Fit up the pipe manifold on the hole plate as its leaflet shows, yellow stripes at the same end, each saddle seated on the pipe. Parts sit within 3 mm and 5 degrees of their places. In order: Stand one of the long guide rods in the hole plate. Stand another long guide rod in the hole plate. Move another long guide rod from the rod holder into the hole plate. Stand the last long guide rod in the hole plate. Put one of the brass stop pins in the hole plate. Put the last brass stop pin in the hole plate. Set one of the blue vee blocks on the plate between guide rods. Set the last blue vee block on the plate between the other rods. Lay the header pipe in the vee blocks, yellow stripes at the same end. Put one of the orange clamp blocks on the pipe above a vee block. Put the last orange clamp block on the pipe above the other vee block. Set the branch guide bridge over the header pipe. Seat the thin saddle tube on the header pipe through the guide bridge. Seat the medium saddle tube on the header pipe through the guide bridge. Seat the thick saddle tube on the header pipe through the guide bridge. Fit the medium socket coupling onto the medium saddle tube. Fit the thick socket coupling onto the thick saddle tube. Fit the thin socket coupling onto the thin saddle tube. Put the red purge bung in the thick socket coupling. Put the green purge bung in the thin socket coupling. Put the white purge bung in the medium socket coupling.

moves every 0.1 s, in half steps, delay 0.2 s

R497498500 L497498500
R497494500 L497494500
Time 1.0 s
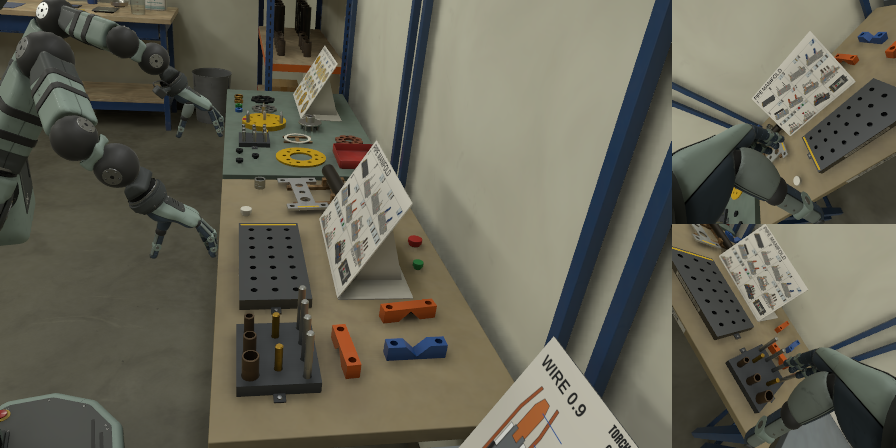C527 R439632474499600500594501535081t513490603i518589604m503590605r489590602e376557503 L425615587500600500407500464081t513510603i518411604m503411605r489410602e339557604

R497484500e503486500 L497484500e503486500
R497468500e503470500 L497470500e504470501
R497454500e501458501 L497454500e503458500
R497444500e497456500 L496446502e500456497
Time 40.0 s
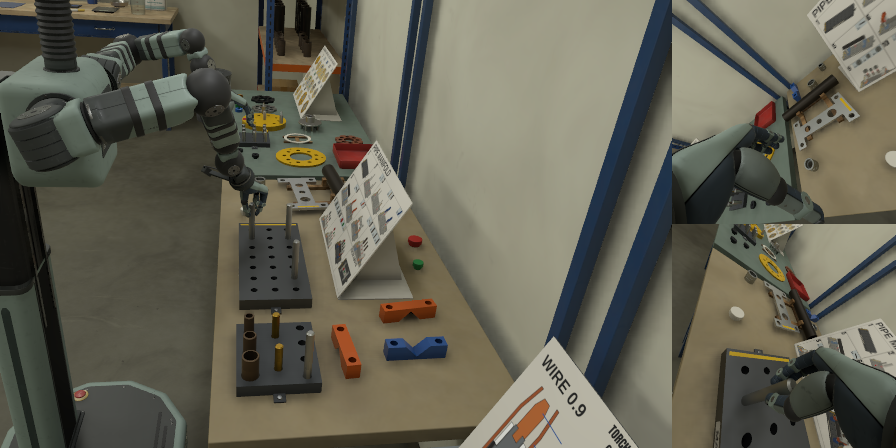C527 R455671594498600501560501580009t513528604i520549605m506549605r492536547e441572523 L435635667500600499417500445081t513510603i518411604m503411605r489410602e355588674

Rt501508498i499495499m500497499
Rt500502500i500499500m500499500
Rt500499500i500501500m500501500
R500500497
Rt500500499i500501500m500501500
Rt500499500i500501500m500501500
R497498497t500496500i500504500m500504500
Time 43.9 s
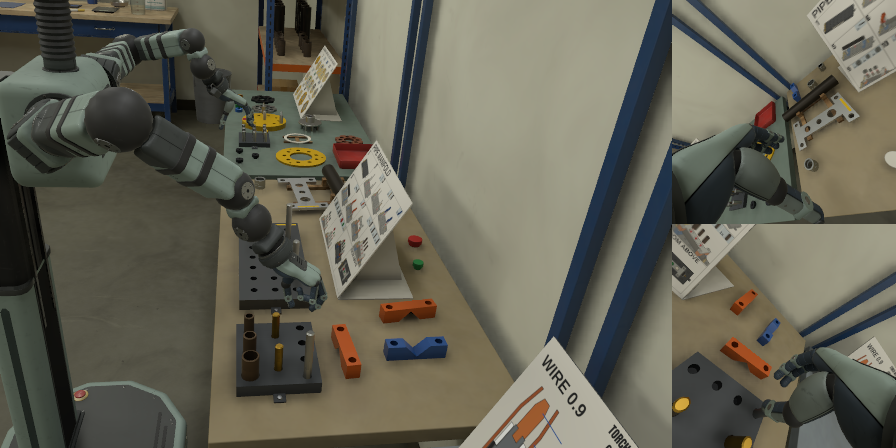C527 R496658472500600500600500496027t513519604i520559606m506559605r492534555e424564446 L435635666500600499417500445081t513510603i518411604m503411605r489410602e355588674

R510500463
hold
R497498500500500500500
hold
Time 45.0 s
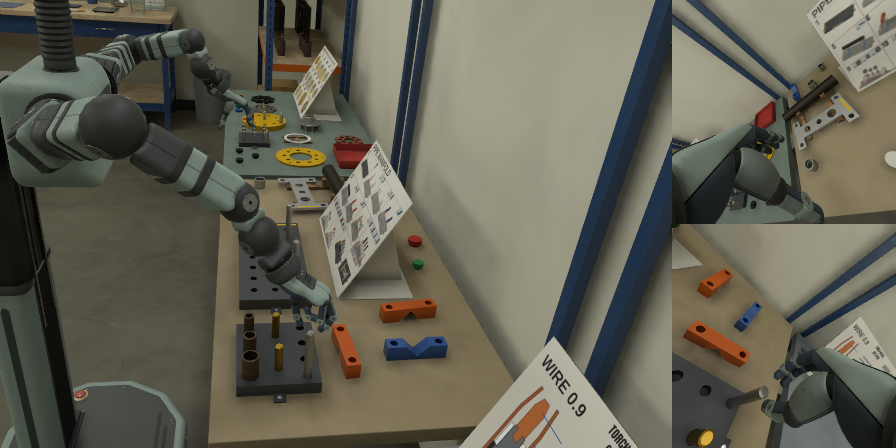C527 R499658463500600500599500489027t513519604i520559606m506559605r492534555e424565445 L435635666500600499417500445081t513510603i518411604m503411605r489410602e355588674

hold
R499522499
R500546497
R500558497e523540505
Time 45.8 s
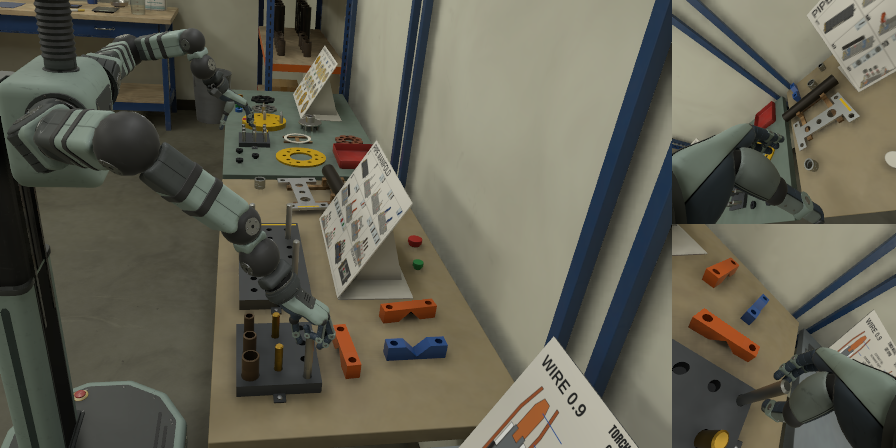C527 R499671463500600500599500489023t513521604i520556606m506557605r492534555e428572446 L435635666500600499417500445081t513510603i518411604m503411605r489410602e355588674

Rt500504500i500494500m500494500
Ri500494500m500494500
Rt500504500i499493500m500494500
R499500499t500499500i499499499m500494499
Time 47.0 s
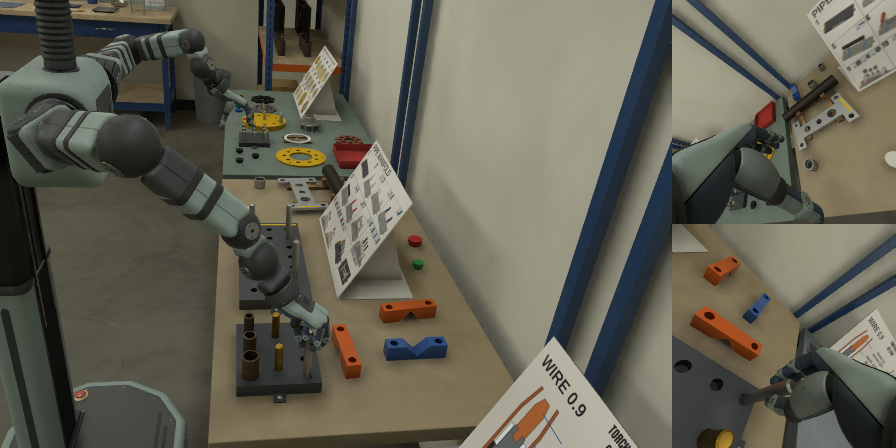C527 R499670463500600500599500489009t512526604i520548606m505547605r492534552e428572446 L435635666500600499417500445081t513510603i518411604m503411605r489410602e355588674

R487436537501496501500t501510497i498493498r500500498
R475454572500492500500t501511496i498492497m500496498r500500498
R466474599500488500500r500501498
R465490606500488500500
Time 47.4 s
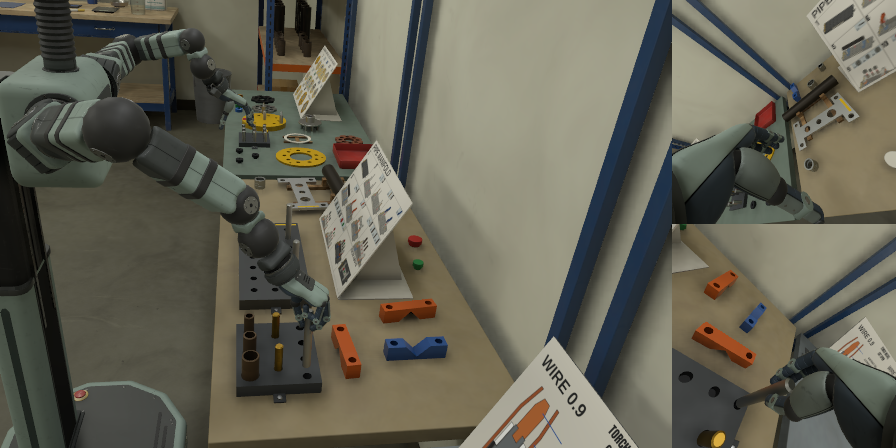C527 R497658470500600501600500492009t512527604i520549606m505547605r492534549e425564447 L435635666500600500417500445081t513510603i518411604m503411605r489410602e355588674

R464498611499486501500e532488545
R464502611499486501500e536492552
R459504612500486500500r500501499e538490562
R458502611500486500500
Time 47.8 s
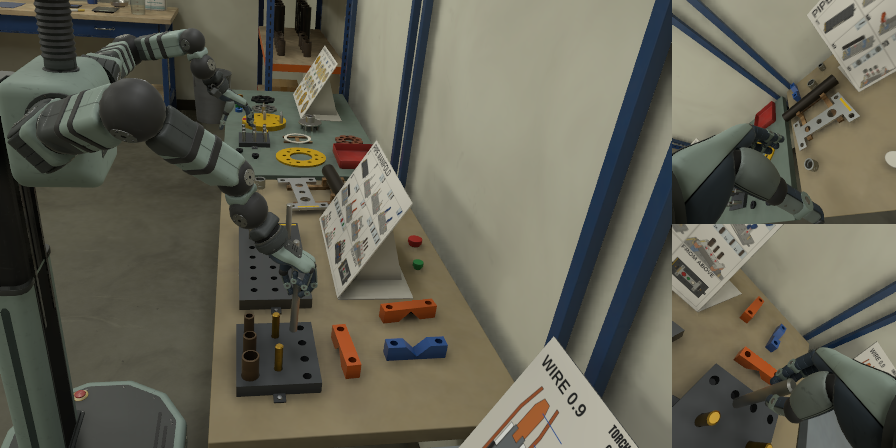C527 R489658493499600500600501501008t512527604i520548606m505547605r492535548e430561455 L435635666500600499417500445081t513510603i518411604m503411605r489410602e355588674

R458502608501484501500
R456502609501482501500
R453506607500482500500
R451506607500480500500
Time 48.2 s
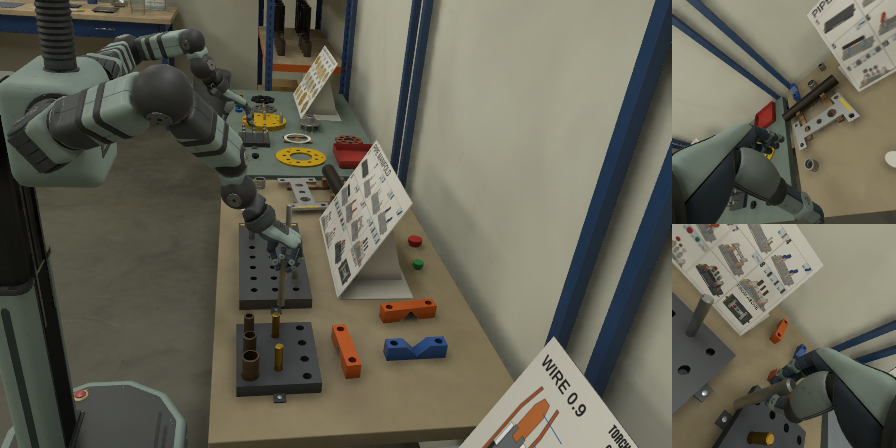C527 R479659519499600500599501514008t512527604i520548606m505547605r492536547e437558470 L435635667500600499417500445081t513510603i518411604m503411605r489410602e355588674

R445506601500474500500
R440506594500470500500e514508567
R441508579500472500500
R453506557500478500500
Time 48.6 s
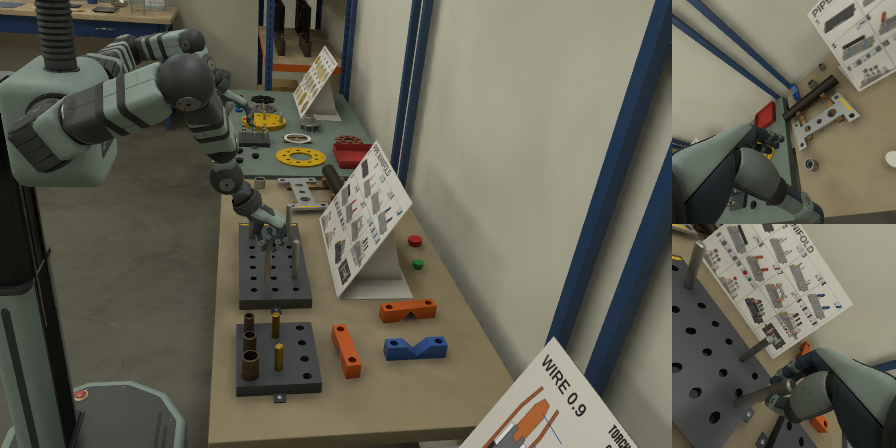C527 R470661537499600499595502530008t512527604i520548606m505547605r492536547e441558487 L435635667500600499417500445081t513510603i518411604m503411605r489410602e355588674

R472502531500486500500
R489500509
hold
R500498497501500501500
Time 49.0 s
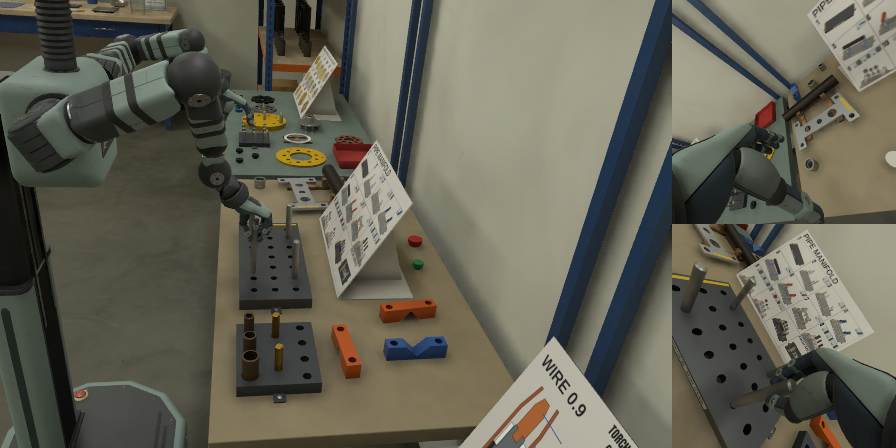C527 R463662545499600498592502540008t512527604i520548606m505547605r492536547e442559493 L435635667500600499417500445081t513510603i518411604m503411605r489410602e355588674

hold
hold
R497498497
hold
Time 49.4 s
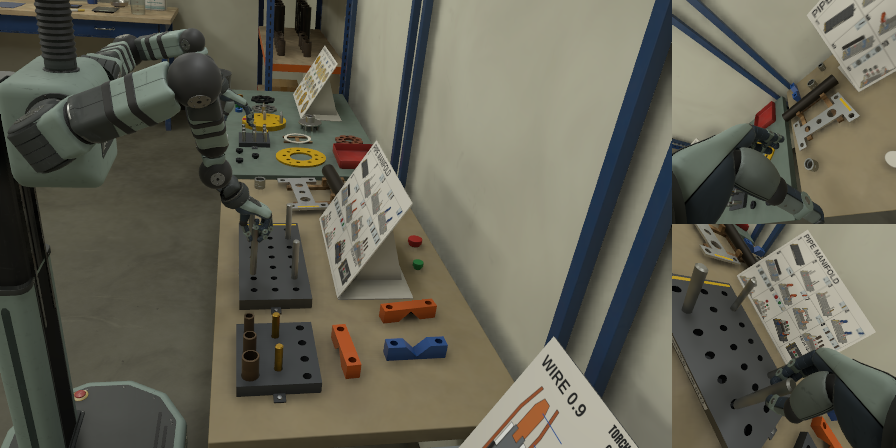C527 R463662545498600499592502540008t512527604i520548606m505547605r492536547e442559493 L435635667500600499417500445081t513510603i518411604m503411605r489410602e355588674

R497500494501500499500
R495502493505500494500
R495506493505500494500
R497508494
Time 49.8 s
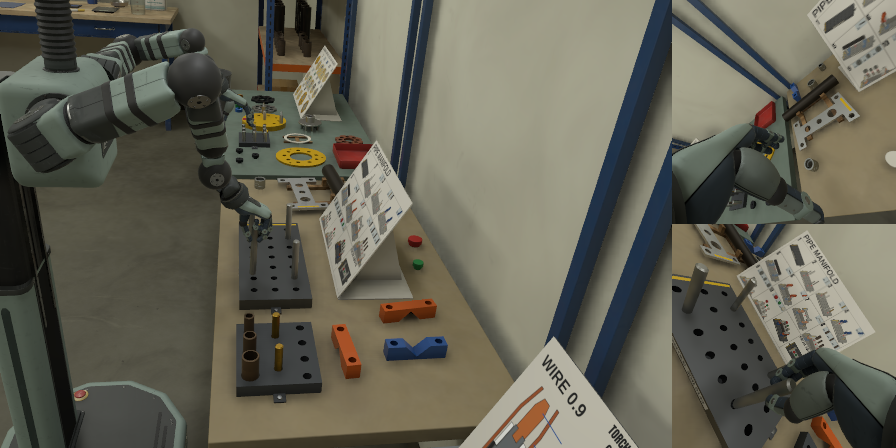C527 R463662545500600500592500540008t512527604i520548606m505547605r492536547e442559492 L435635667500600499417500445081t513510603i518411604m503411605r489410602e355588674

R497510497
R499508499
R499506499
R499504499
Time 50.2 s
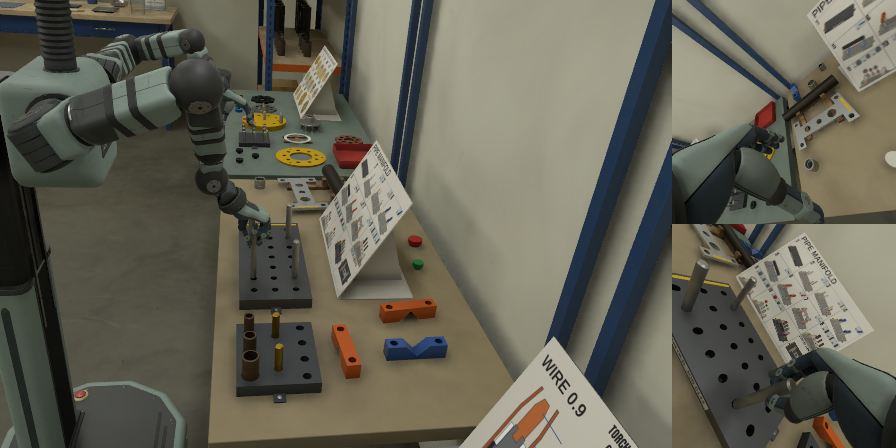C527 R463665545501600501592499540008t512527604i520548606m505547605r492536547e443561492 L435635667500600499417500445081t513510603i518411604m503411605r489410602e355588674

R497506497
R497506497
R497508497
R499510499
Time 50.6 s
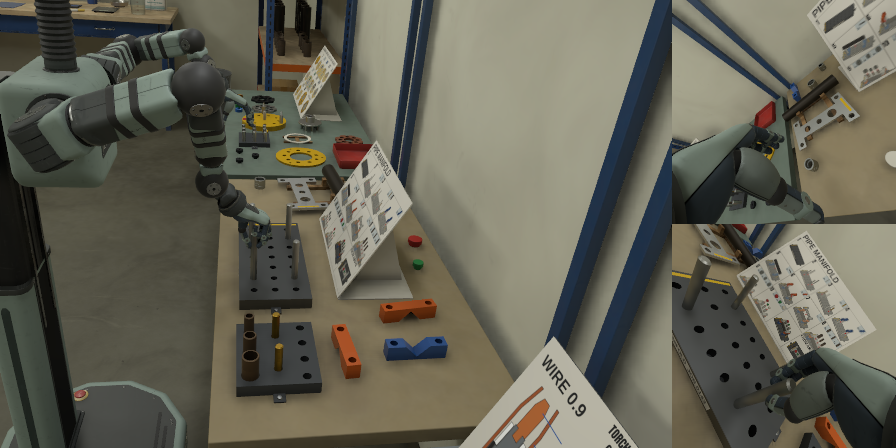C527 R463666545501600501592498540008t512527604i520548606m505547605r492536547e444563493 L435635667500600499417500445081t513510603i518411604m503411605r489410602e355588674

R500510497
R498510496
R497510497
R497510497
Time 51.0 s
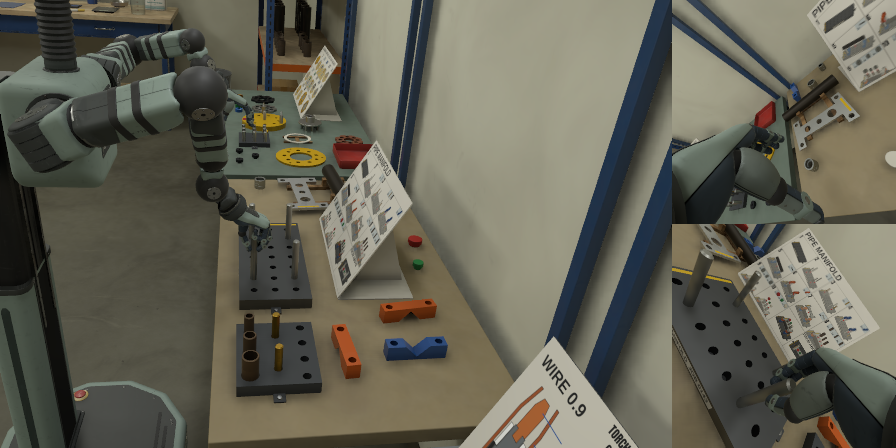C527 R463669544501600501592499540008t512527604i520548606m505547605r492536547e445565493 L435635667500600499417500445081t513510603i518411604m503411605r489410602e355588674

R499510499
hold
hold
R497498497
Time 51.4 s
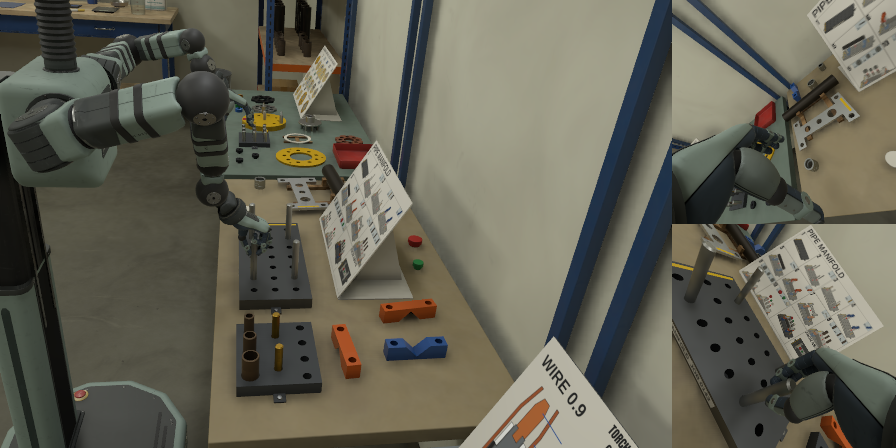C527 R463671545501600501592499540008t512527604i520548606m505547605r492536547e445567493 L435635667500600499417500445081t513510603i518411604m503411605r489410602e355588674

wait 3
Rt501507498i499495498m500498499
Rt500501500i500499500m500499500
Rt500499500i500501500m500501500
hold
Rt500499500i500501500m500501500
Ri500501500m500501500
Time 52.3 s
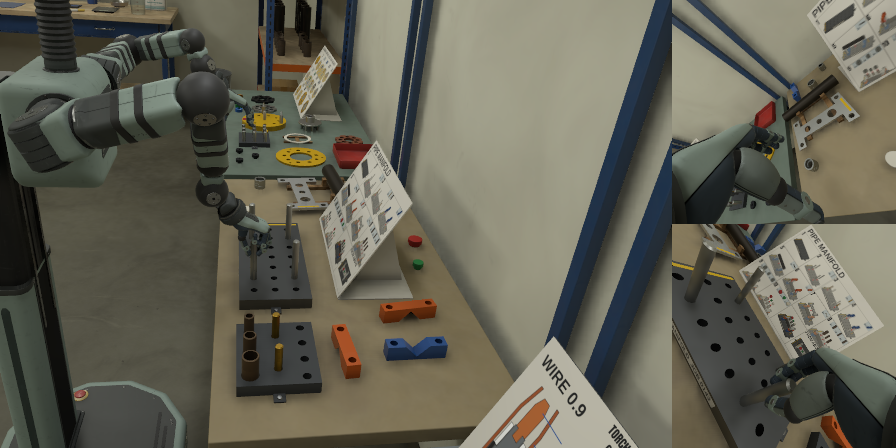C527 R463671545501600501592498540013t512524604i520550606m505549605r492536547e445567493 L435635667500600499417500445081t513510603i518411604m503411605r489410602e355588674

Rt500496500i500504500m500505500
Rt500495500i499508500m500508500r500499503
Rt501496500i500506499r500498505
Rt501499500r500498506
R499500499t501501500i500501500r500499505
hold
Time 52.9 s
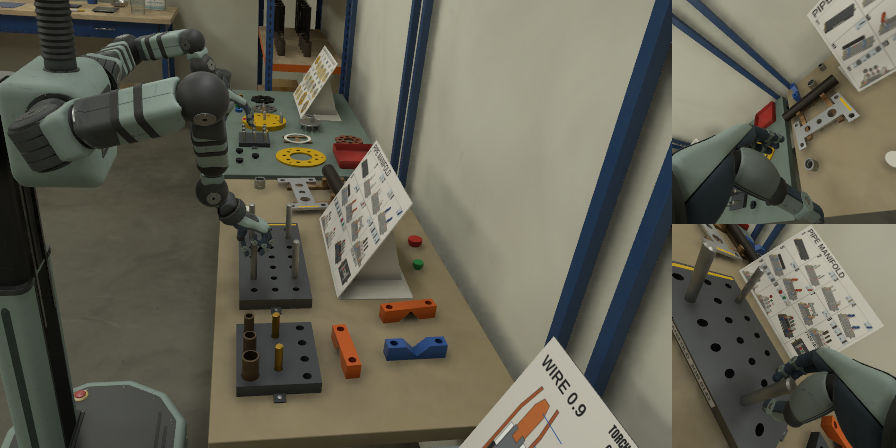C527 R463671545501600501592499540024t512520604i520557605m505556605r492534551e445566493 L435635667500600499417500445081t513510603i518411604m503411605r489410602e355588674

R499492499r500500502
R497476497
R497458497
R499442499
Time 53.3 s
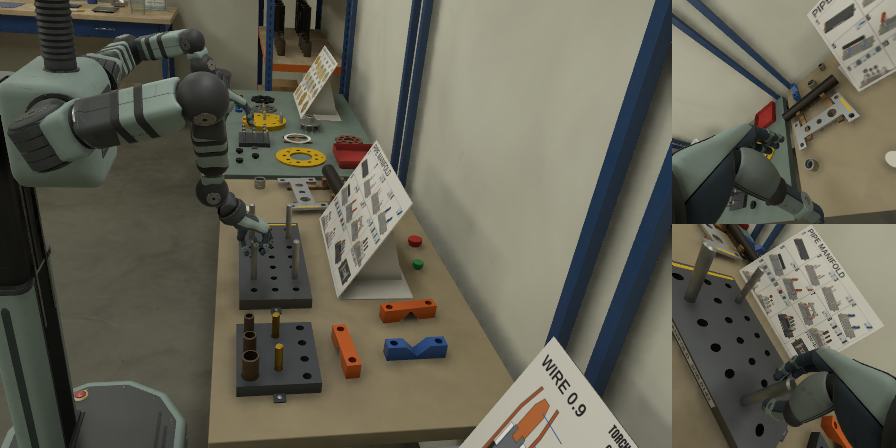C527 R463670545501600501592499540023t513521604i520557606m505557605r492534555e445565493 L435635667500600499417500445081t513510603i518411604m503411605r489410602e355588674

R502438486t500498500i500502500m500502500e479458470
R512450454
R522470423m500502500
R528490401
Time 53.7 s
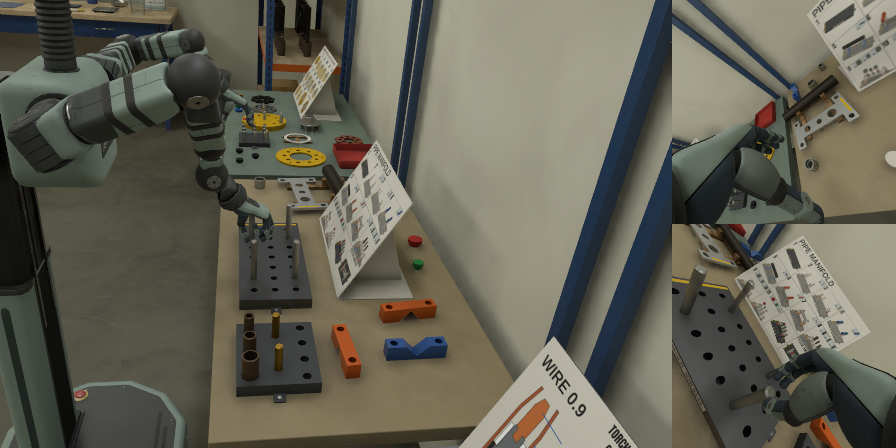C527 R463659543501600501592498540025t513520604i520558606m505558605r492534555e441556486 L435635667500600499417500445081t513510603i518411604m503411605r489410602e355588674

R534502392499500501500
R534508392
R531512395e461532401
R531514395e457536408
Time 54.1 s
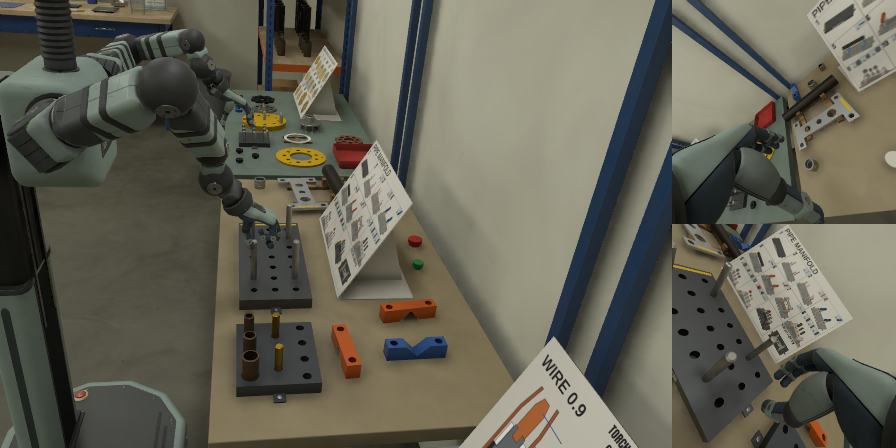C527 R470657523501600501592499540027t513519604i520559606m505559605r492534555e434558463 L435635666500600499417500445081t513510603i518411604m503411605r489410602e355588674

R531522395497500500500e459536424
R528532401e466540439
R523542416
R516552441
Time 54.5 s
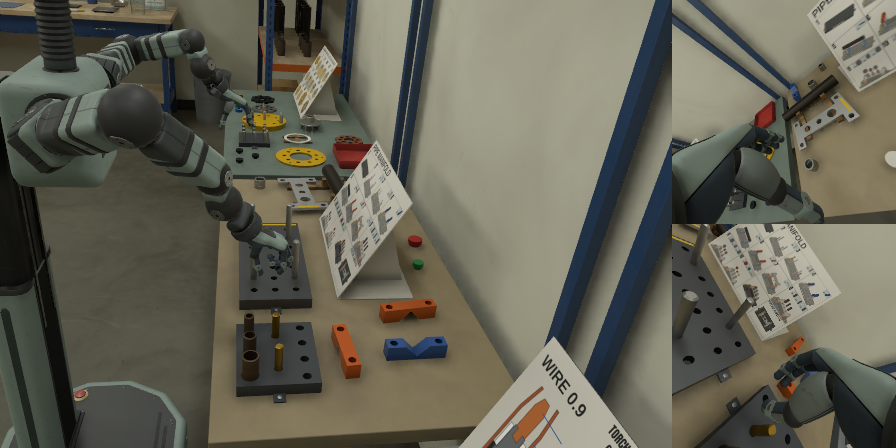C527 R478662500500600500592500540027t513519604i520559606m505559605r492534555e425566446 L435635666500600499417500445081t513510603i518411604m503411605r489410602e355588674

R509548467
R502526489
hold
hold
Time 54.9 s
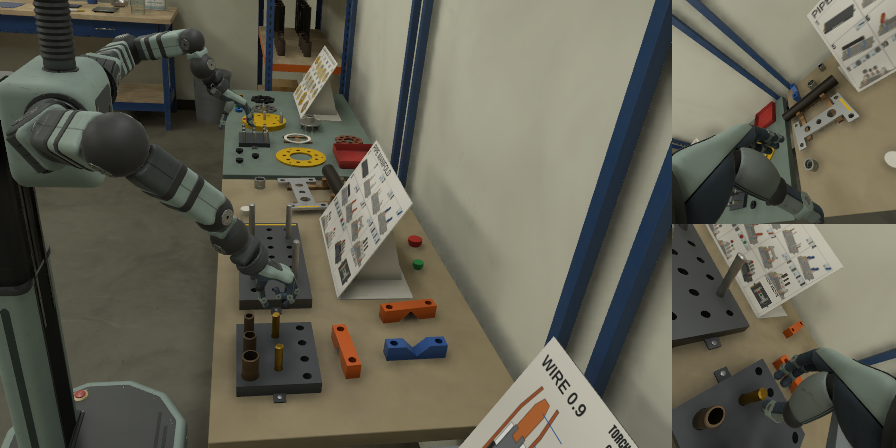C527 R481671492500600500592500540027t513519604i520559606m505559605r492534555e425572443 L435635666500600499417500445081t513510603i518411604m503411605r489410602e355588674

hold
R497514500
R500532503501500501500
R500540503
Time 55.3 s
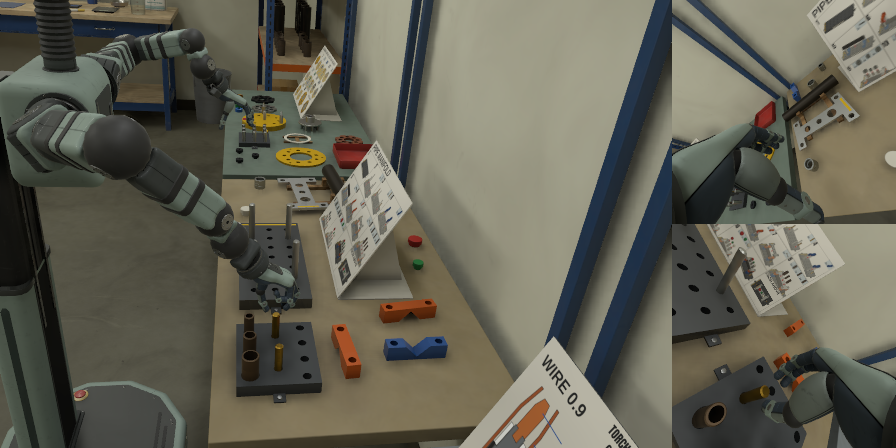C527 R481671492501600500592499540027t513519604i520559606m505559605r492534555e426573444 L435635666500600499417500445081t513510603i518411604m503411605r489410602e355588674

R500536500t500502500i500497500m500498500
R499524499t500505500i500494500m500495500
R497512500i500494500m500495500
R497504500t500504500i500494500m500495500
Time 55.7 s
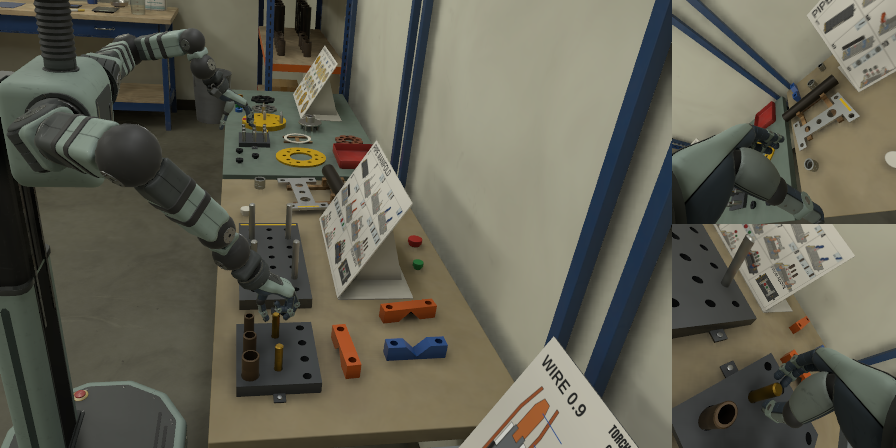C527 R481679492499600501592500540023t513521604i520556606m505557605r492534555e429577446 L435635666500600499417500445081t513510603i518411604m503411605r489410602e355588674

R499500499t500504500i500494500m500495500
Ri500493500m500495500
Rt500504500i500493499m500495500
Rt500499500i500498499m500495500
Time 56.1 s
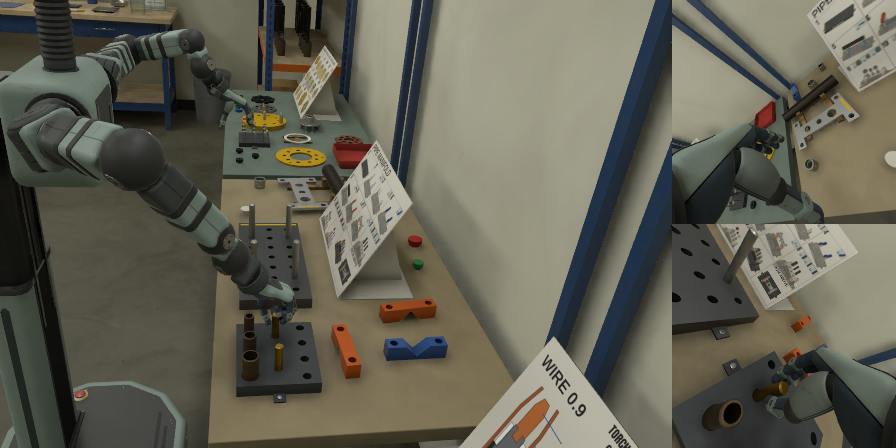C527 R481680492500600501592500540013t513525604i520550606m505551605r492534555e429577446 L435635666500600499417500445081t513510603i518411604m503411605r489410602e355588674

Rt500503499i499497499m500499499
Rt501509497i499496498m500498498r500500499
Rt501510497r500500497
Rt501507498i499497499r500500498
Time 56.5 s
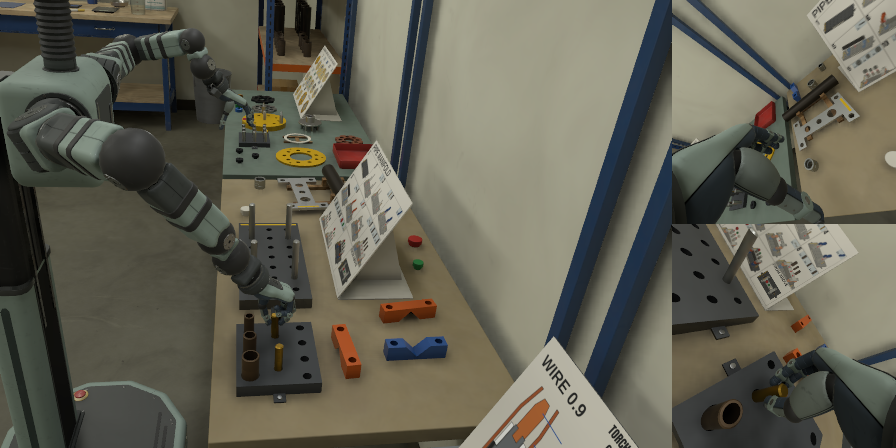C527 R481680492500600501592500540011t513525604i520547606m505549605r492534555e429577446 L435635666500600499417500445081t513510603i518411604m503411605r489410602e355588674

Rt500501500i499499500m500499500r500500501
Rt500498500i499500500m500500501
Ri500501500
Rt500498500m500501500
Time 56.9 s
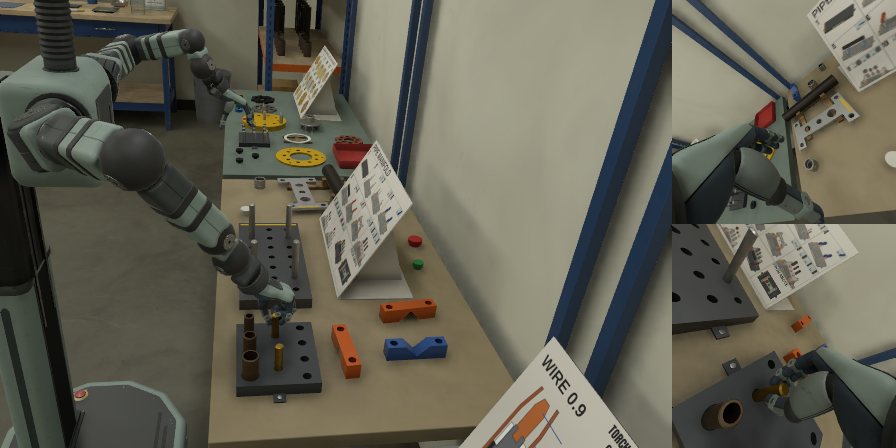C527 R481680492500600501592500540011t513526604i520548606m505550605r492533554e429577446 L435635666500600499417500445081t513510603i518411604m503411605r489410602e355588674

Ri500501500m500501499
Rt500497500i500503500m500504499
Rt500494500i500508500m500508500
Ri500510500m500508500
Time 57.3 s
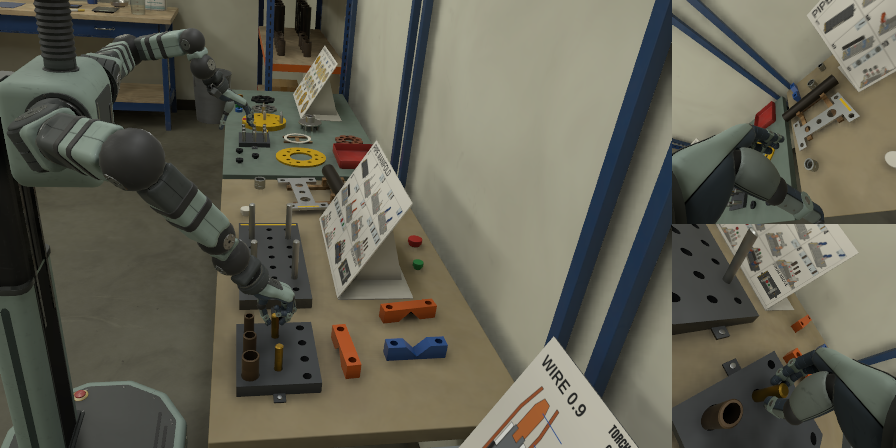C527 R481680492500600501592500540015t512523604i520550606m505551605r492534555e429577446 L435635666500600499417500445081t513510603i518411604m503411605r489410602e355588674

Rt500497500i500507500
Rt501500500r500500501
Rt500501500
hold
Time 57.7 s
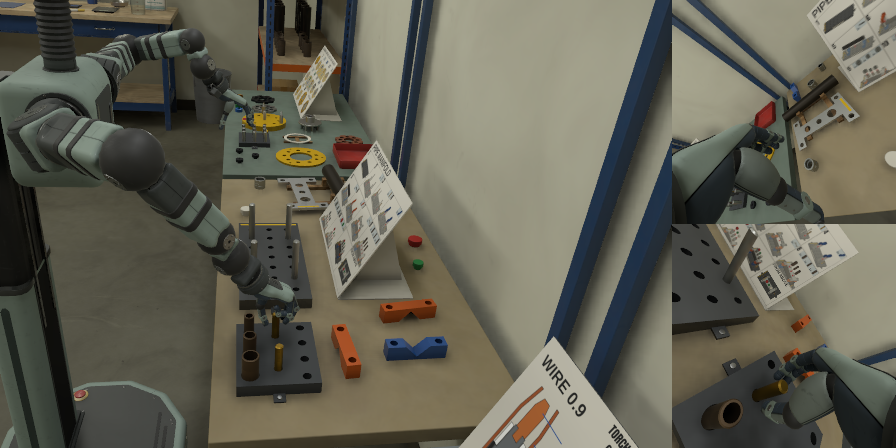C527 R481680492500600501592500540028t513519604i520559606m505559605r492534555e429577446 L435635666500600499417500445081t513510603i518411604m503411605r489410602e355588674

R500498497
R500498494t500502500i500497500m500498500
Rt500505500i500494500m500495500
Ri500493500m500495500
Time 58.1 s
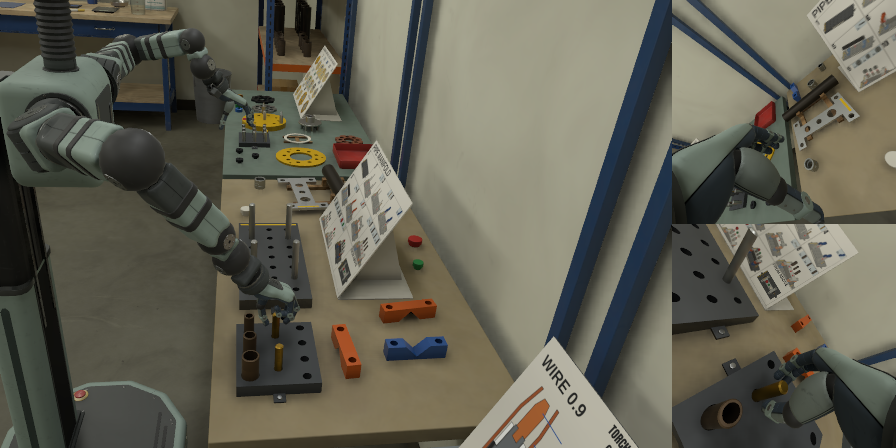C527 R481680492500600501592500540027t512520604i520559606m505559605r492534556e429577446 L435635666500600499417500445081t513510603i518411604m503411605r489410602e355588674

Rt500504500i500493499m500495500
Rt500503500i500493499m500495500
Rt500503500i500494500m500495500
Rt500499500i499500500m500495500
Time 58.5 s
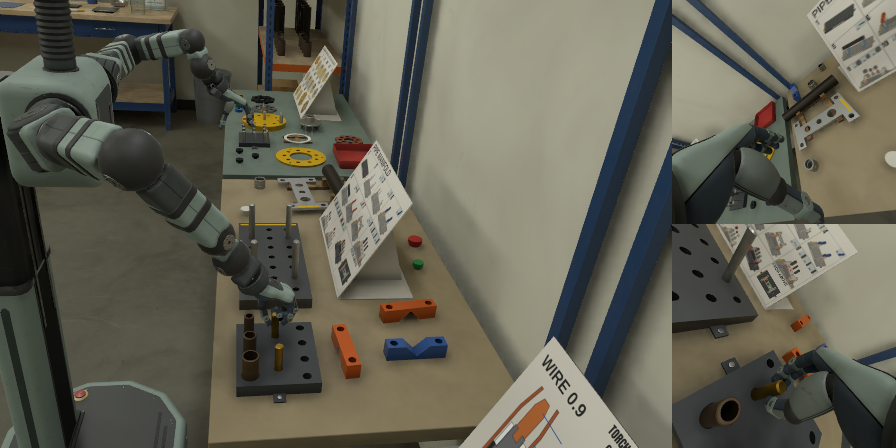C527 R481680492500600501592500540014t513524604i520550605m505552605r492534556e429577446 L435635666500600499417500445081t513510603i518411604m503411605r489410602e355588674

Ri499501500m500495500
Rm500495500
Rm500494500
Rt500503499i500498499m500499499
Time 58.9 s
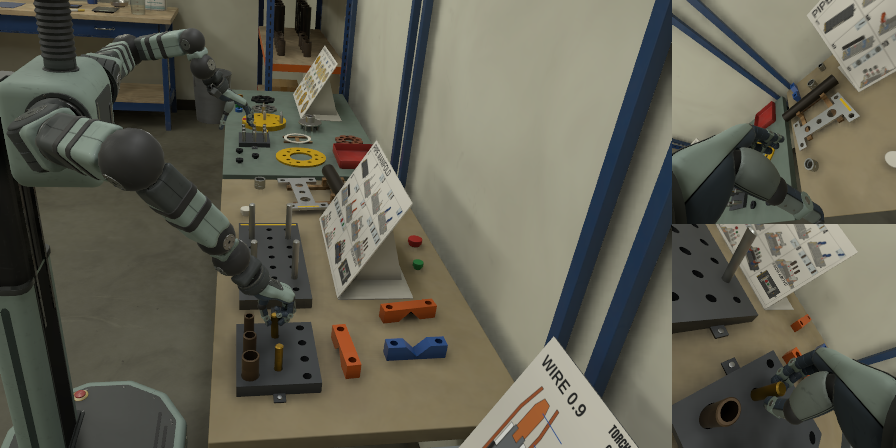C527 R481680492500600501592500540012t512523604i520550606m506546606r492534556e429577446 L435635666500600499417500445081t513510603i518411604m503411605r489410602e355588674

Rt501507499i500495499m499498498r500500498
Rt500506499i500497499m500500499
Rt500504499i499497499r500500497
Rt500504499i499495499m500499500
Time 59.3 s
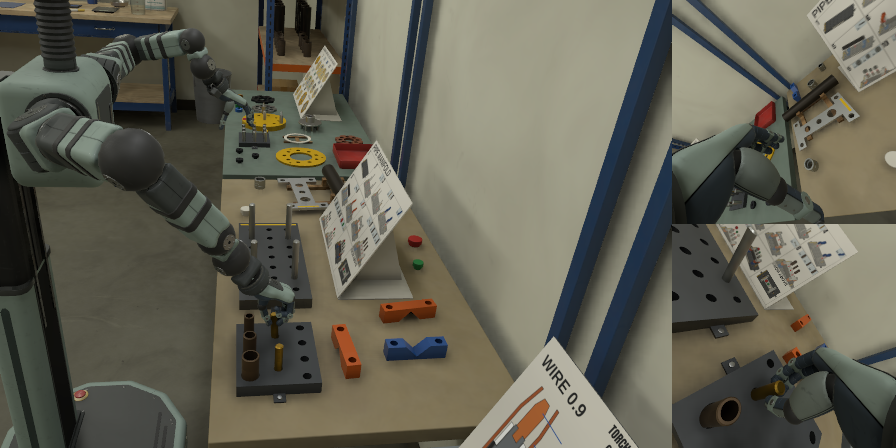C527 R481680492500600501592500540008t513526604i520550606m505544604r492534554e429577446 L435635666500600499417500445081t513510603i518411604m503411605r489410602e355588674

Rt501505499r500500498
Rt501506499i499494498m500498499r500500498
Rt501507499m500498499r500500498
Rt501507498i499494498r500500498
Rt501509498i499493498m500498499r500500498
Rr500501498
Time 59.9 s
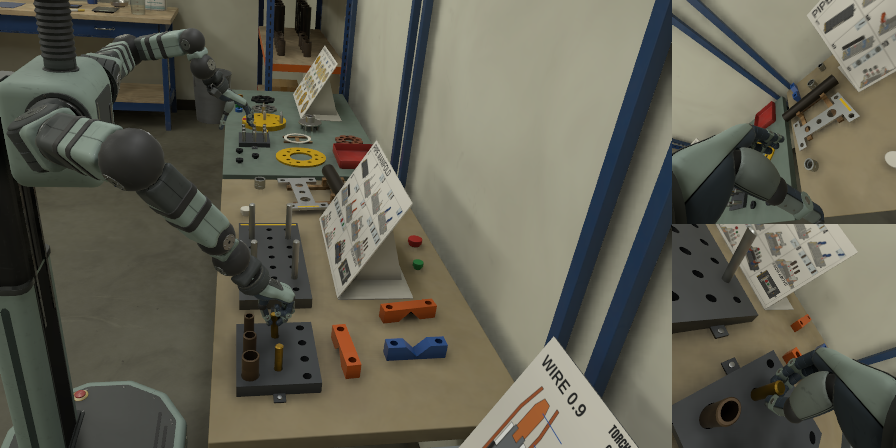C527 R481680492500600501592500540007t512526604i520549606m505543604r492534551e429577446 L435635666500600499417500445081t513510603i518411604m503411605r489410602e355588674

hold
R497490500t502509498i498492498r500501499
R497478500i498492497r500501499
R499456499i498491497
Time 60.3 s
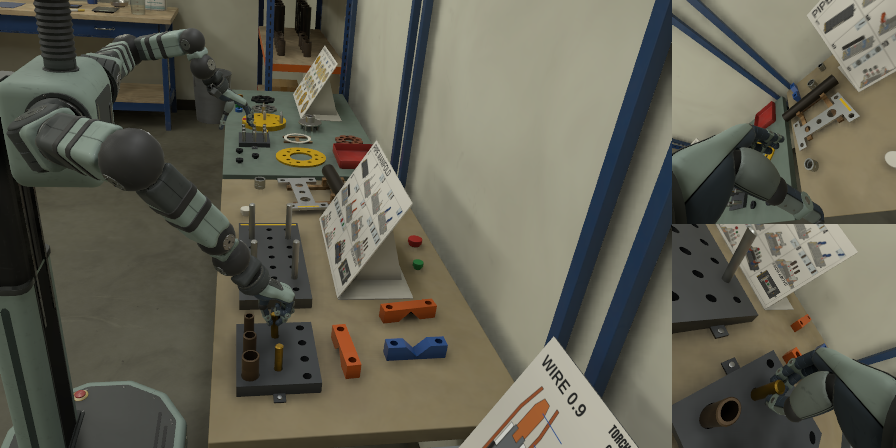C527 R481679492500600501592500540006t512527604i521549606m505542604r492535548e429577445 L435635666500600499417500445081t513510603i518411604m503411605r489410602e355588674

R497436503t502509497r500501499
R495424526500498500500t502510497
R492426553499494501500t502511496i498490496m499498499e501456520
R491446584499490501500
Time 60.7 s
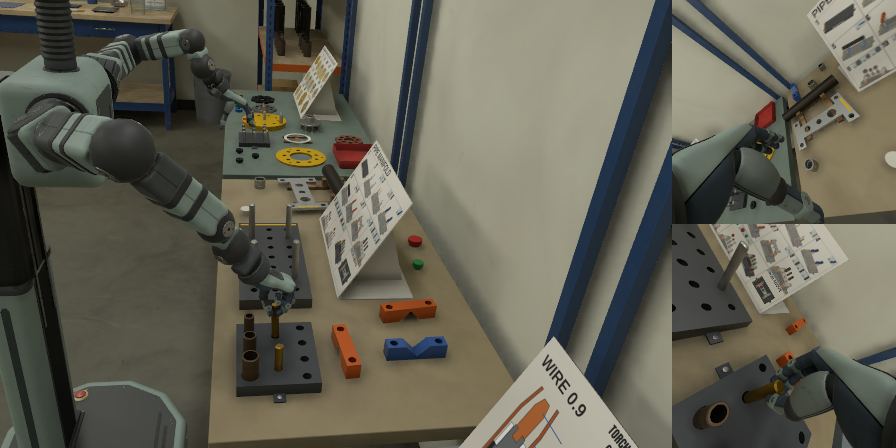C527 R481668494500600501591500540006t512527604i521549606m505542604r492536547e425570444 L435635666500600500417500445081t513510603i518411604m503411605r489410602e355588674

R489468604499486501500t502510497m500498500
R486488612500484503500
R486494615501484501500
R485498614501486501500
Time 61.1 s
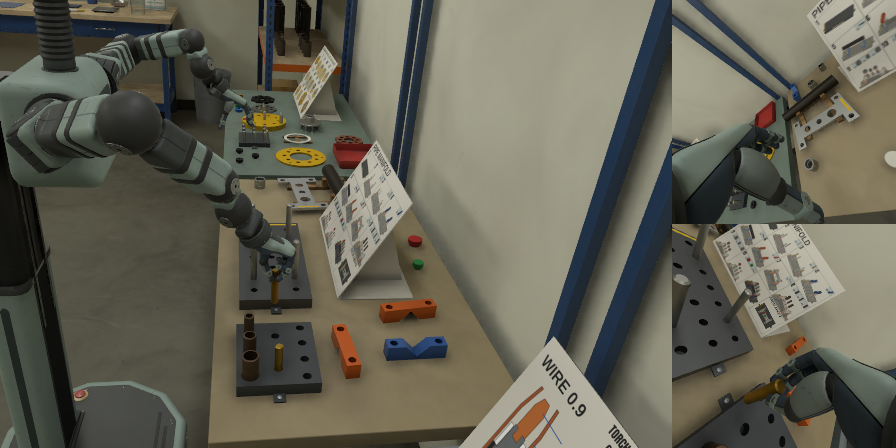C527 R479660513499600500587501549005t512528604i521549606m505540604r492536547e432563456 L435635666500600499417500445081t513510603i518411604m503411605r489410602e355588674

R485498614500486500500
R485500614500486500500t504511497i497490496m500501500
R485500614501484501500e529508592
R485500617500484503500e525514591
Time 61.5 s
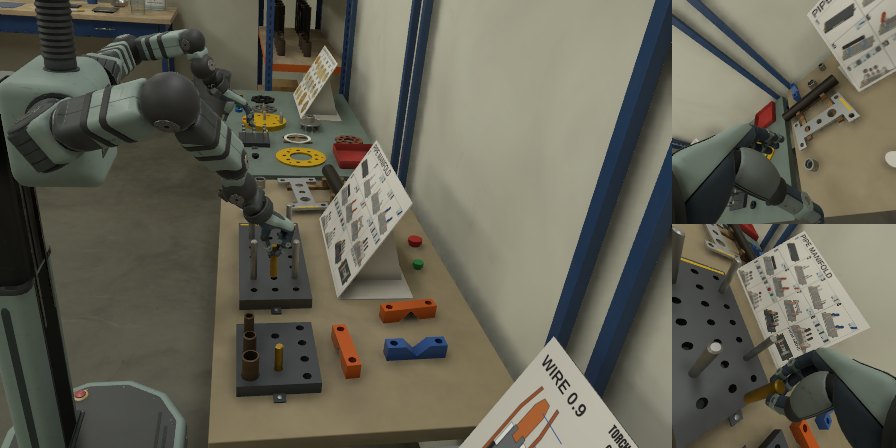C527 R476660534498600499583502556005t512527604i521549606m505540604r492536547e441561476 L435635666500600499417500445081t513510603i518411604m503411605r489410602e355588674

R486498612499486501500
R486498612500486500500
R485498611501486501500
R483498613501484501500
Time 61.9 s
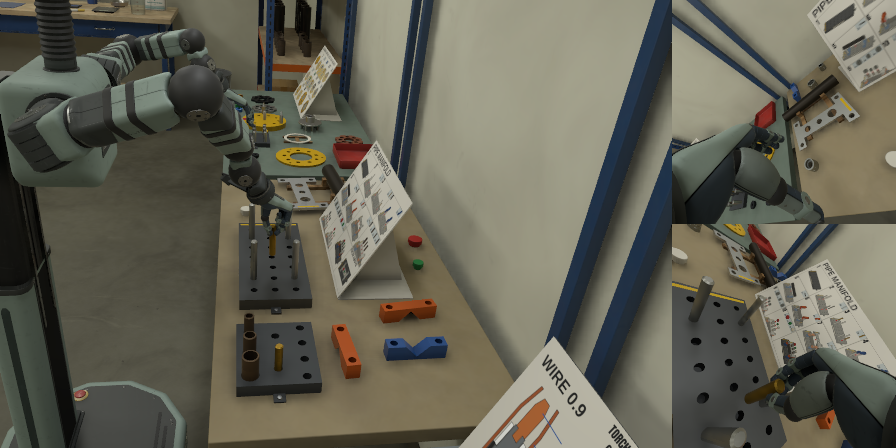C527 R473661561497600498575504566005t513528604i521550606m505541604r492536547e444563495 L435635667500600499417500445081t513510603i518411604m503411605r489410602e355588674

R485500611500484500500
R486500610500486500500
R485504611500486500500
R486514610500486500500
